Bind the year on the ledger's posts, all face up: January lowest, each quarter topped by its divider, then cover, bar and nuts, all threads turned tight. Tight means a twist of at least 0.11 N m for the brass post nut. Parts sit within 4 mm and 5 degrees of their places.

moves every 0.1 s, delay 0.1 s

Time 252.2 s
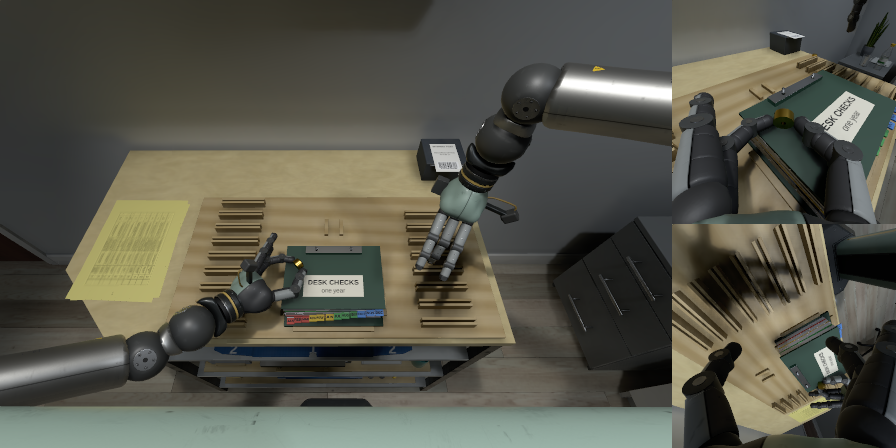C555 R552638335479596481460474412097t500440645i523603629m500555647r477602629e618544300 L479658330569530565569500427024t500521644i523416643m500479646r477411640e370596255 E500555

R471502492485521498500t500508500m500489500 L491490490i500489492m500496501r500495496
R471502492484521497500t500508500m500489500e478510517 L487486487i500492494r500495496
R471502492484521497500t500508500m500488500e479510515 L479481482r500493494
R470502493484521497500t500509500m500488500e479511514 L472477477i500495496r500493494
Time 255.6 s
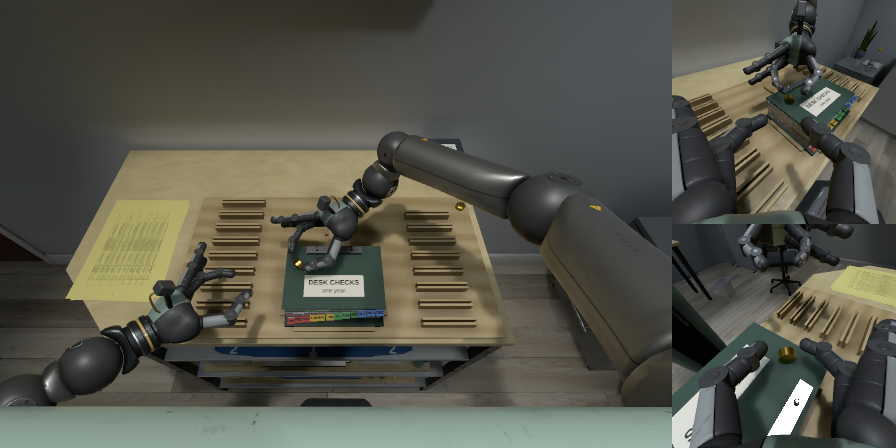C555 R483650332427542446440500580037t500472645i523599632m500526646r477603629e575586314 L454641312569530565569500427038t500529644i523399630m500473647r477398629e357564241 E500555

R501499499
hold
R500500499500498500500
R499503498500496500500
R498505499500494500500
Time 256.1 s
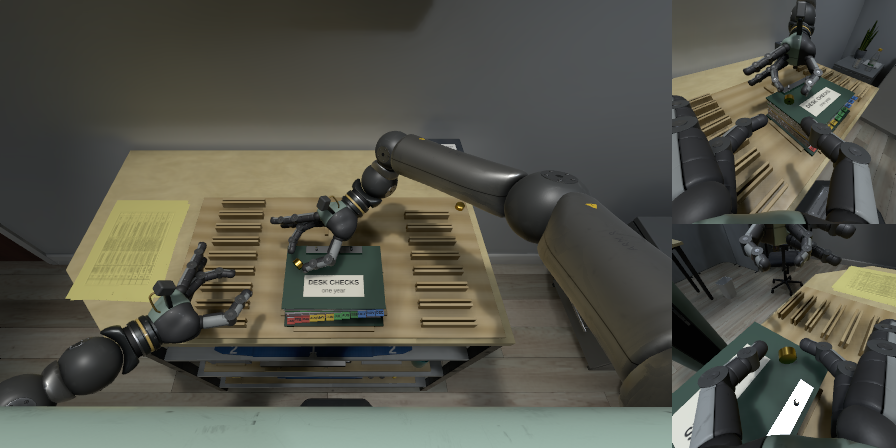C555 R483650333428542445439500579037t500472645i523600632m500526646r477603629e573585314 L454641312569530565569500427038t500529644i523399630m500473647r477398629e356564241 E500555

R499505499500494500500
R500503500
R501504498500499500500 L502499498
R502504498
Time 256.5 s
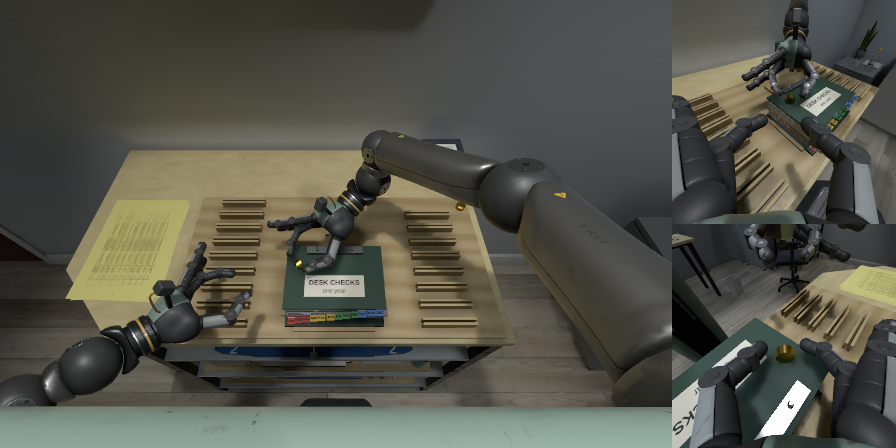C555 R483653333432542440434500575037t500472645i523600632m500526646r477603629e564582316 L454641312569530565569500427038t500529644i523399630m500473647r477398629e357564241 E500555

R502504498
R501505499
R500505498
R500504498
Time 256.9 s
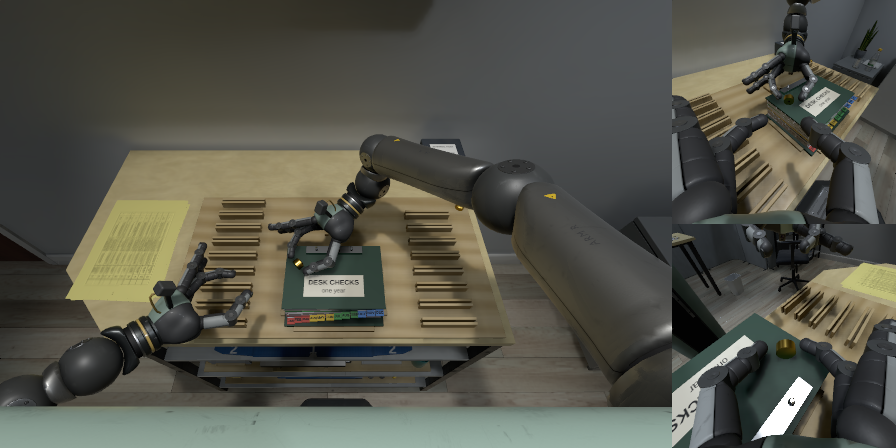C555 R483655333432542440434500575037t500472645i523600632m500526646r477603629e561582316 L454641312569530565569500427038t500529644i523399630m500473647r477398629e357564241 E500555

R501504498
R501502499
hold
R501499498
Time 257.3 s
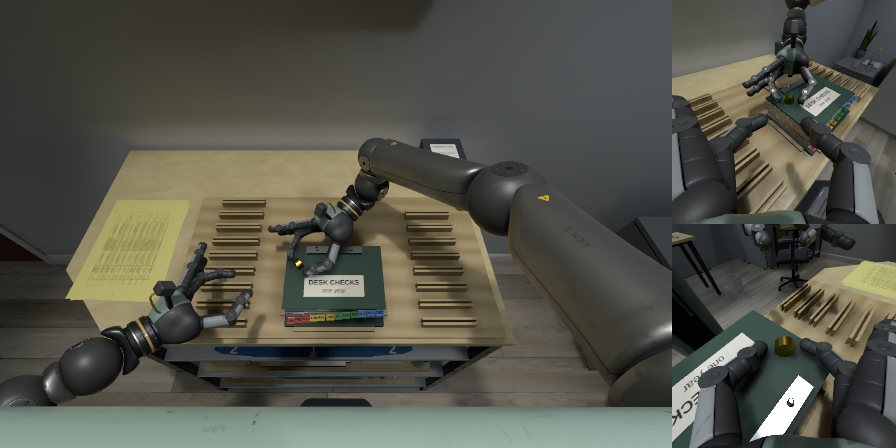C555 R482657333432542440434500575037t500472645i523600632m500526646r477603629e560583316 L454641312569530565569500427038t500529644i523399630m500473647r477398629e357564241 E500555

hold
hold
R501499499t500501500i500503497m500499500
R501499500t500504500m500496500
Rt500508500m500492500
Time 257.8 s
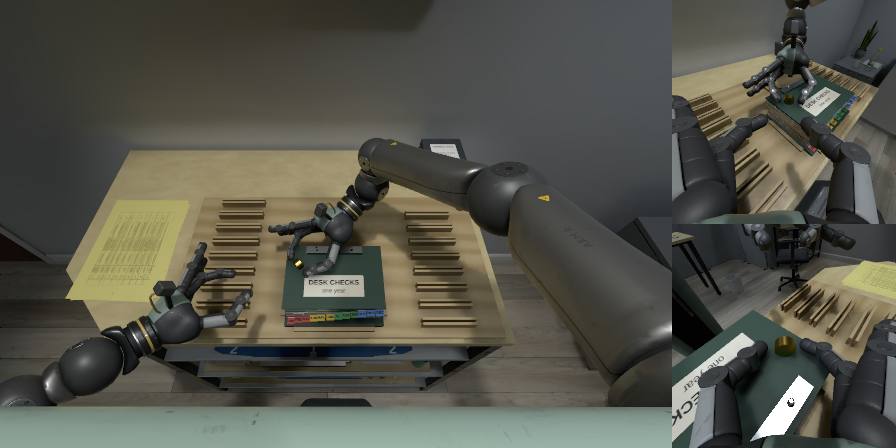C555 R482657333432542440434500575036t500472645i523599632m500526646r477603629e559583316 L454641312569530565569500427038t500529644i523399630m500473647r477398629e357564241 E500555

Rt500510500m500490500 L500499499
Rt500503500i500503497m500496499r500499501 L496499497
Ri500504497m500499500 L491498495
Rt500503499m500495498 L484497493
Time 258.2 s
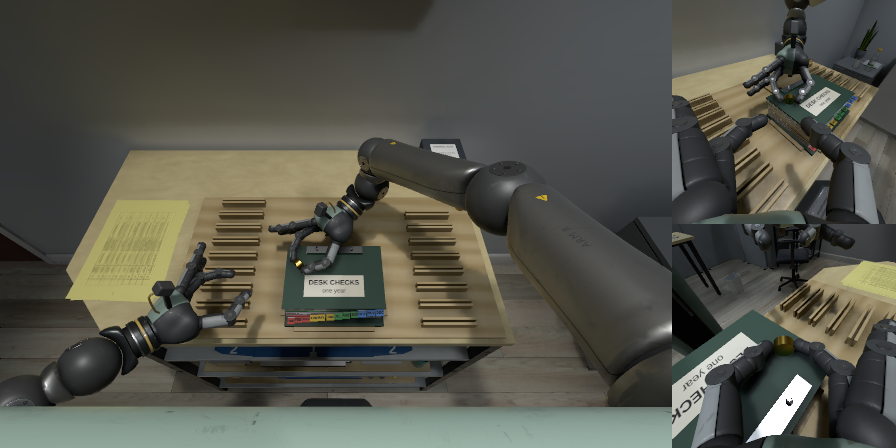C555 R482657333432542440434500575022t500479645i523599633m500519646r477603629e559583316 L452641311569530565569500427038t500529644i523399630m500473647r477398629e356562240 E500555

Rt500508497i500501499m500487496r500497503 L480496491
Rt500513496i500495504m500481493r500494505 L478496491
Ri500494505r500494505 L478496491
R501496498t500512496i500494505r500494505 L482497492
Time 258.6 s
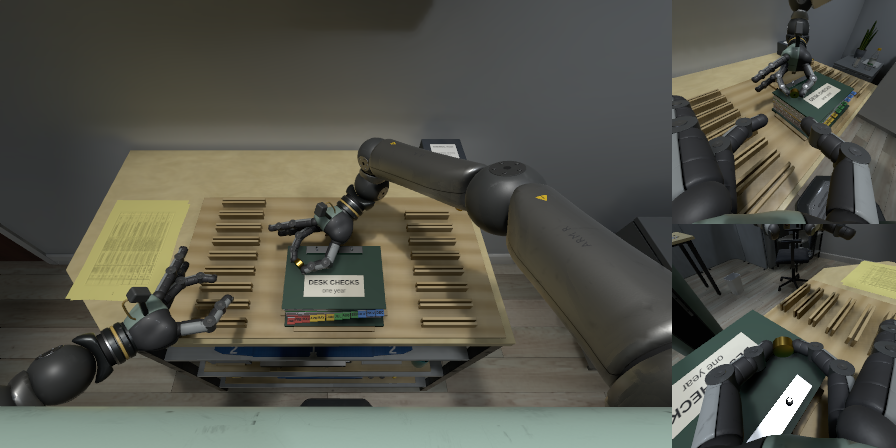C555 R483657333432542440434500575018t500480644i523600632m500516646r477600632e559583316 L444640308569530565569500427038t500529644i523399630m500473647r477398629e356556239 E500555

R501494497i500494505m500483493r500494505 L486497494
R502491498i500493505r500493505 L491497495
R502490498501500500500 L493498496
R501490498504500496500
